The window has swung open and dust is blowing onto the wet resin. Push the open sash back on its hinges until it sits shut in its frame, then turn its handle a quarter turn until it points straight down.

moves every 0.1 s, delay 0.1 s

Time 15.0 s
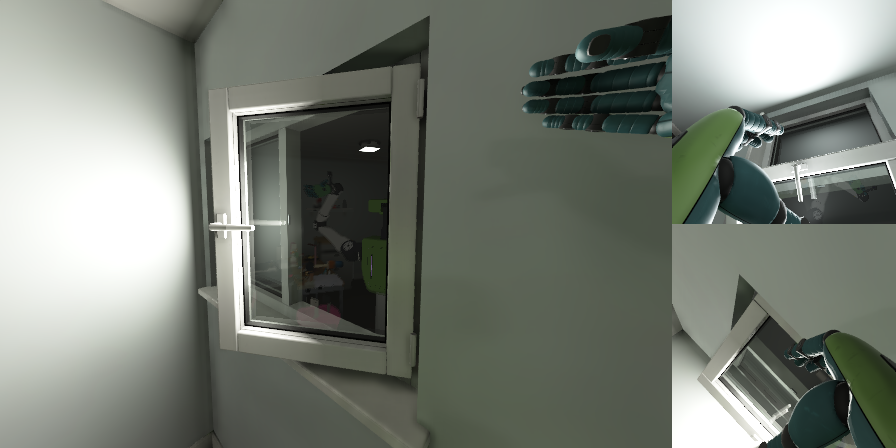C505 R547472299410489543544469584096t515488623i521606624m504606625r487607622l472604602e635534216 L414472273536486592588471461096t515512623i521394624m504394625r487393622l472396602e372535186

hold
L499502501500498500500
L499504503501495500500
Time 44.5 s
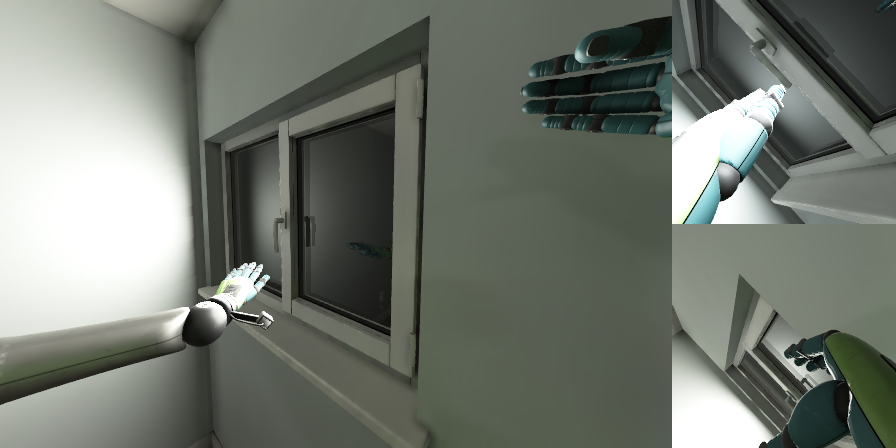C505 R547472299410489543544469584096t515488623i521606624m504606625r487607622l472604602e635534216 L440567401488567573496573432030t555396574i527355595m504347602r483355597l461380588e389544284

hold
hold
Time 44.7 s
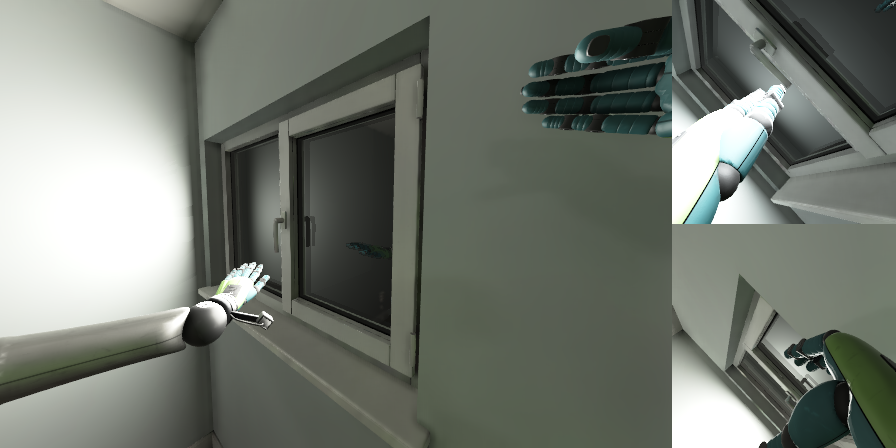C505 R547472299410489543544469584096t515488623i521606624m504606625r487607622l472604602e635534216 L440567401488567573496573432030t555396574i527355595m504347602r483355597l461380588e389544284

hold
hold
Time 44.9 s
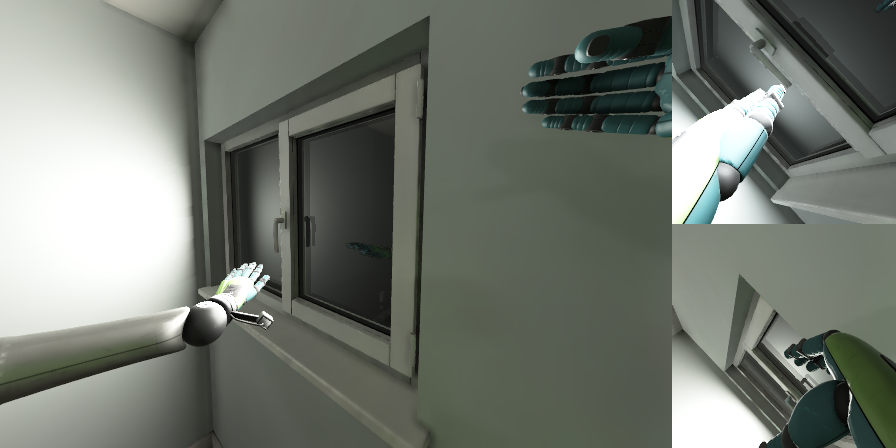C505 R547472299410489543544469584096t515488623i521606624m504606625r487607622l472604602e635534216 L440567401488567573496573432030t555396574i527355595m504347602r483355597l461380588e389544284

hold
hold
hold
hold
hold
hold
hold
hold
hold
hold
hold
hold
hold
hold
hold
Ll500501501
Ll499498497
hold
hold
hold
hold
Ll500498497
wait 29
Ll500501501
hold
Ll499498497
Ll499496495
hold
hold
hold
hold
hold
hold
Ll500501501
Ll500498497
hold
hold
hold
hold
hold
hold
hold
hold
hold
hold
hold
hold
hold
hold
hold
hold
hold
hold
hold
Ll500501501
Ll499498497
hold
hold
hold
hold
hold
hold
hold
hold
hold
hold
hold
Ll500498497
hold
hold
hold
hold
hold
hold
hold
hold
hold
hold
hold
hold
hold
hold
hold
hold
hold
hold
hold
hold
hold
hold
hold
Ll500501501
Ll499498497
hold
hold
hold
hold
Ll500498497
done
